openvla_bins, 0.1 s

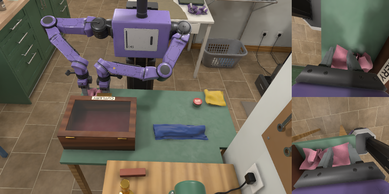R -365 -36 1259, -4 68 73, -3 -73 68, 47. L -239 -23 1254, -3 68 73, -4 73 -68, 43. Base. Camera 931, 4 -68 -73

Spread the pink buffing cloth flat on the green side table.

128 128 129 129 128 127 127 129 129 128 128 133 134 116 128 128 128
